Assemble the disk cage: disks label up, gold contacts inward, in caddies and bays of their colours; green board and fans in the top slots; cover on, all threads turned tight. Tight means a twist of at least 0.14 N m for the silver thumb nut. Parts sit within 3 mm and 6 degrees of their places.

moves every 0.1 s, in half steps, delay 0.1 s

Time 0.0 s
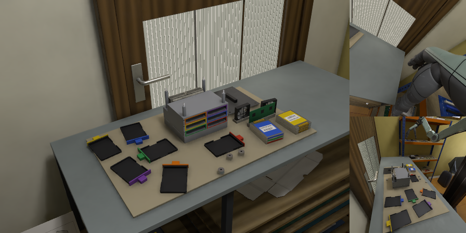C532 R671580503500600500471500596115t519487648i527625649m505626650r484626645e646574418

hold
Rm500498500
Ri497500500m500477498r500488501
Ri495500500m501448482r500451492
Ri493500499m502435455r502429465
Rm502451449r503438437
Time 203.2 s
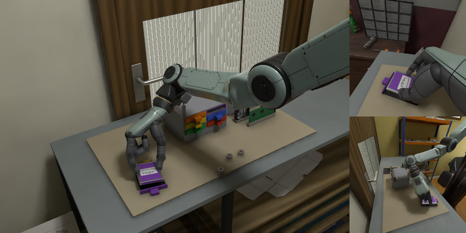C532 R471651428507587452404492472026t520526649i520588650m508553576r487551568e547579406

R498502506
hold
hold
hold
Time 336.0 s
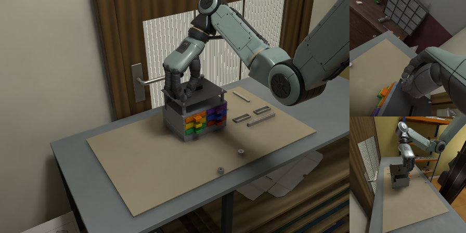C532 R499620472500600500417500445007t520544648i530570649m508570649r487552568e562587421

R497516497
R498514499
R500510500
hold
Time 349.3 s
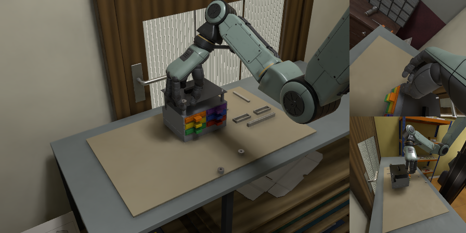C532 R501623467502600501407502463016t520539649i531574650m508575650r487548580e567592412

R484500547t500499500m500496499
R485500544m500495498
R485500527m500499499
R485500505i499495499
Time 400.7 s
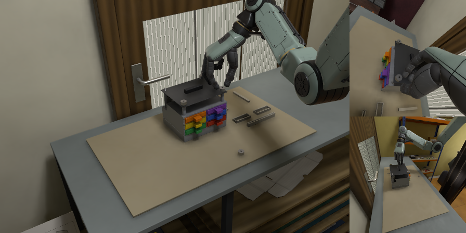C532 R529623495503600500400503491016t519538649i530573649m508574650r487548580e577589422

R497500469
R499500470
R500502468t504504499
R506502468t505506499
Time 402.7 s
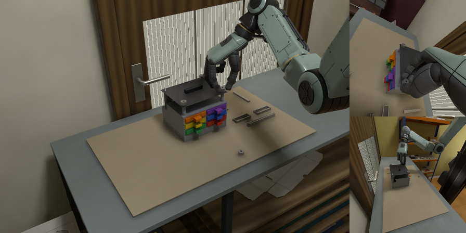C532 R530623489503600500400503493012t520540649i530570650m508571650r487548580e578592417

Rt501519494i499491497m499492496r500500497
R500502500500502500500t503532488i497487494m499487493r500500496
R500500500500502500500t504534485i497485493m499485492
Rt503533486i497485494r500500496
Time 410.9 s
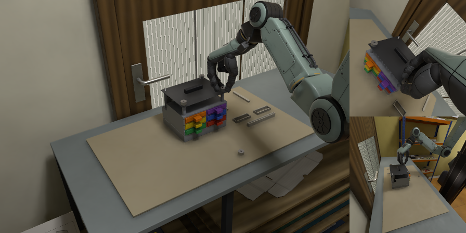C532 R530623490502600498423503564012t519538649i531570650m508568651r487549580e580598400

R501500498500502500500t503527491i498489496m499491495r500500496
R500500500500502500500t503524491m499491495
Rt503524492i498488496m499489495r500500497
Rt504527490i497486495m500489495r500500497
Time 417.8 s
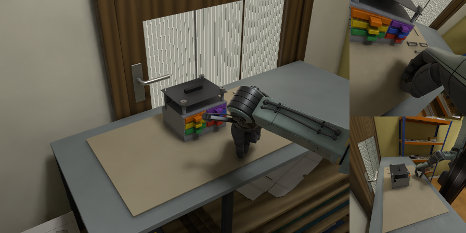C532 R539657449500600500533500595007t519542648i531568649m508568649r487549574e600601364

Rr500501497
R500500500r500501497
R500486500r500501497
R497466501500498500500
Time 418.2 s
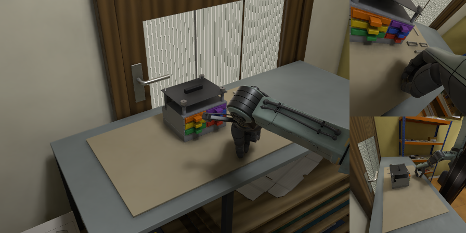C532 R539656449500600500533500594008t520541649i531568649m508568649r487550570e600601364

R483444511500486500500
R467428519500472500500t500510497i499495498m499496498r500501498
R452416531498458499500
R442408540498448499500
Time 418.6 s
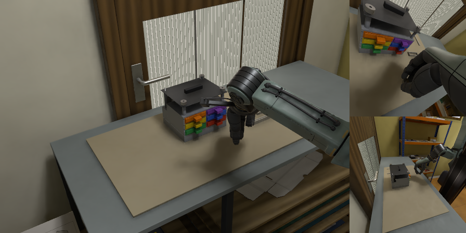C532 R534643452500600500518500598008t519541649i531568649m508568649r487551568e598601366

R435410546500442500500
R434418549502438501500t501512496i499494498m500495498r500501500
R433432556502436501500
R432444560499436502500
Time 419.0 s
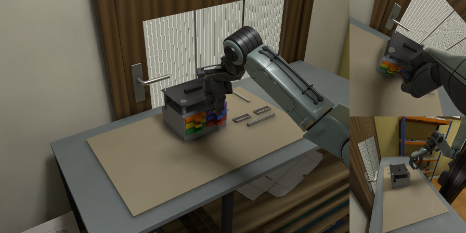C532 R520624463500600500474500596007t519542648i531568649m508568649r487552567e587602375

R431456563499434502500m500494498
R432468566500434500500t501512497i498493498
R432482564500436500500m500494497
R433492562499438502500
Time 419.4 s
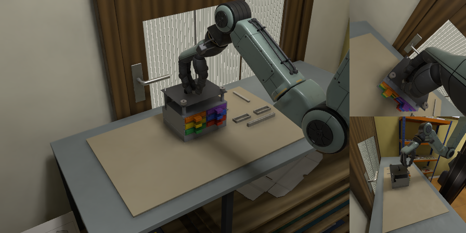C532 R505616477501600500431501572007t519542648i531568650m508568649r487552567e574599394

R437502557499442502500
R441508554501446503500t500511497i499495498m500496498
R445516549501450503500t500510497
R450520545499454502500t500509497
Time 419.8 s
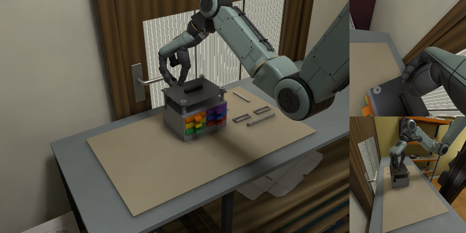C532 R491616489501600500407500536008t519541649i530568650m508568649r487552567e564591413

R462520532499466502500
R475516520499478502500
R488512508500488500500t501511497
Rt501512497i499494498m500495498
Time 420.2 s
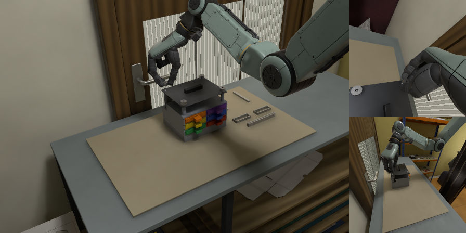C532 R484619496500600500401500513008t519541649i530568649m508568649r487552567e558583425

hold
hold
R498508499
R498516499
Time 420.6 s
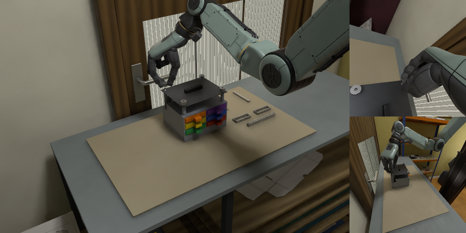C532 R484620496500600500401500512008t519541649i531568649m508569649r487552567e557582426

R498518499t501510497i499495498
R500514500m499496498
R500508500t501509497
hold
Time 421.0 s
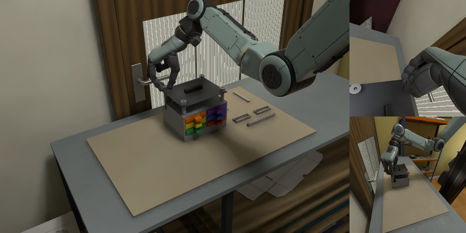C532 R483623496500600500401500512008t519541649i531568649m508568649r487552567e557583425

hold
Rt501512496i499495498m500495498
Rt501514496i499494498m500494498
R501500498500504500500t501515496
R501500498500506500500i498493498
R498500499500508500500t502514496
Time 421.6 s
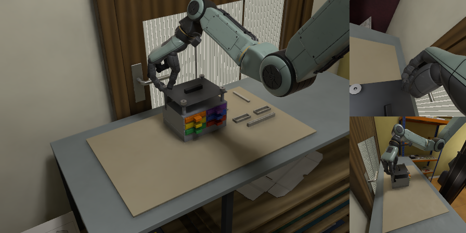C532 R484623496500600500401500513007t518542648i531567649m508568649r487552567e558583425

R498500499500512500500t502513496i498494498
R500500500500524500500t502512497i499495498m500495498
R499502502500536500500t502510497m500496498
R499500502500550500500i499495498
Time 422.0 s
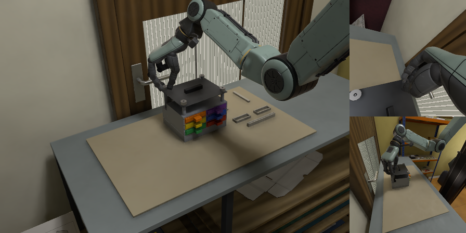C532 R483623496500600500403500524007t518541649i530568649m508568649r487552567e558585422

R499500502501562498500t502509497i499496498
R499500502499568497500
R500500500499568497500t501510497
R500500500501568498500t501512497i499494499m500495498
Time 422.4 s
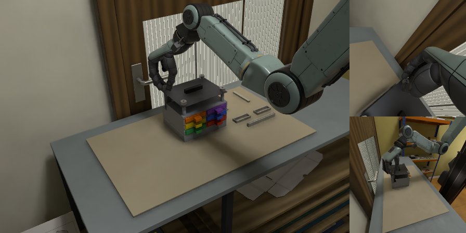C532 R483623496501600499423501563008t519541649i530568649m508568649r487552567e558589415

R500500500500570500500t501515496i499493498m500494498
R500500500500570500500m500493497
R499500502499566497500t502514496m500494497
R499500502499554497500t502512497i499495498m500495498
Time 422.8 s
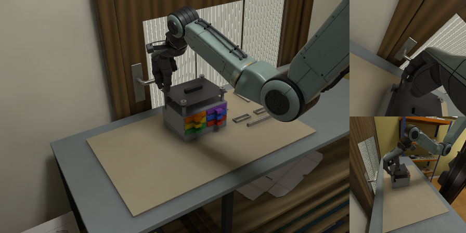C532 R483623496500600498465502594007t519542649i531568649m508569649r487552567e554589410

R499498502500538500500t501510497m500496498
R500498500500520500500t501510497
Rt501509497i499497499m500497499
hold
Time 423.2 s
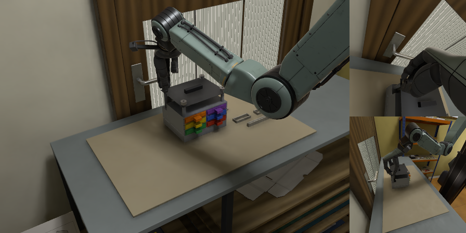C532 R483623496500600497495503600008t518541649i531567649m508569649r487552567e550587410

Rt502508498
Rt501506499i499497499
R502500501t500502500i500499500m500499500
R504502500t499500500i500501500m500501500
R511502500500496500500t500500499
R515502501500494500500t500499500i500501500m500501500
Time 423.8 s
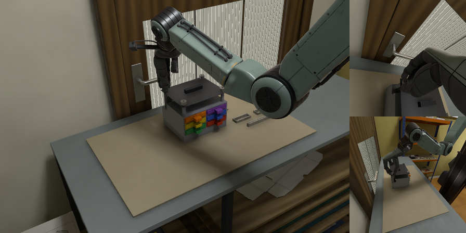C532 R483623496500600497495503600010t518540649i531568650m509569650r487552567e550587410

R520502503500492500500t500499500m500501500
R524502505498490499500t500497500i499501499m500503500
R512502507498490499500
R494500510500492500500t500498500
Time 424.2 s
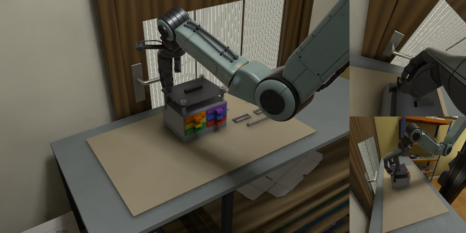C532 R487623497500600497489503599014t518538649i532572650m509571650r487552567e553589410

R477498508500492500500
R471500504500490500500t501501500i500502501m500501500r500498505
R466500500500490500500
R465500495502492501500t505505499r500498505
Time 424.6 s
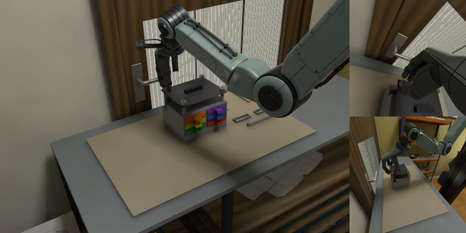C532 R484623498501600497482503598020t515533649i530572649m509573649r487552568e551587412

R471500487502492501500t506508499
R481502476500490500500
R502502473500490500500t501502500r500499503
R521498480500492500500t499499500m500501500r500499504
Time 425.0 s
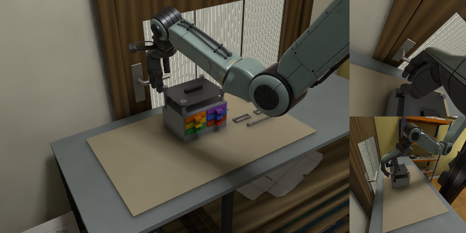C532 R477623495501600497475503597015t520539649i530573650m509574650r487550573e549587411

R534498494499492502500i500501500r500499505
R545502507500492500500
R551502513498492499500m498493498
R546502514498492499500m498492498
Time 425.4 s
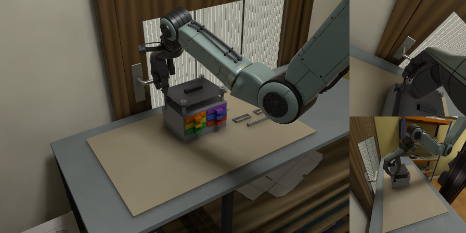C532 R483623494501600498468502595020t520538649i531574650m509580651r487548578e554590409

R530502518498492499500i499495499m499497499
R507502520500490500500i499492498
R485500518501490498500i499493498m501501500
R470500510500492500500i500498500
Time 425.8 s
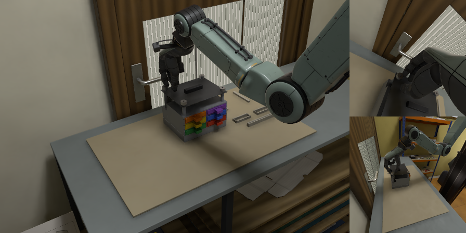C532 R489623498501600497462503592017t520538649i531575650m508573649r487548578e558590410

R465498502500492500500i500501500r500500501
R470500495500492500500i500502501
R469498490500490500500t503503500
R467500485500490500500
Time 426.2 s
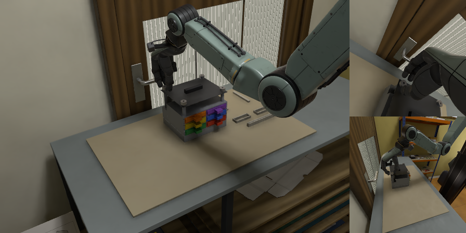C532 R483623499502600497456503590021t515533649i531573650m508574649r487548579e554588413

R472500478501492503500t506508499
R486500471501492503500t504508499
R507500475500490500500t501502500
R527498487500490500500t499499500
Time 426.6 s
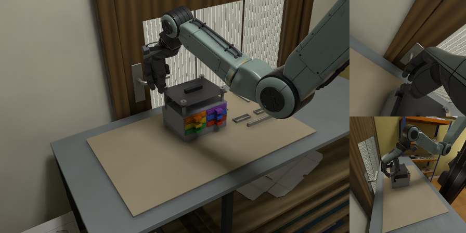C532 R478623494501600498450503586016t520539649i530574650m508574649r487548579e553589411

R536498505500492500500
R540502518498492499500
R544504524498492499500
R542502525500492500500m499492498
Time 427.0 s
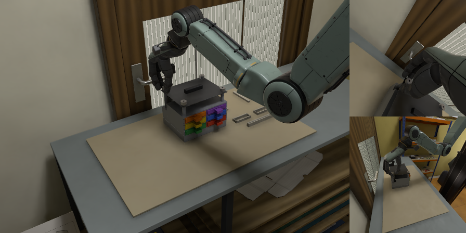C532 R484623494501600498443502582019t520538649i530574650m509580651r487548579e557590410

R527502525500492500500
R502502522498492499500i499492498m499500500
R480500514498492499500i499493498
R467498502501490498500i500498499
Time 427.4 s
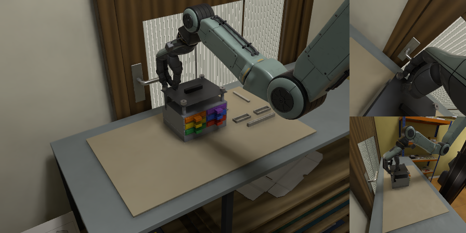C532 R488623499501600498438503579016t520538649i531575650m508573649r487548579e559590413

R467500491501490498500i500501500m500501500
R472500485500492500500
R473500481499492502500
R472498478501490503500t506505499
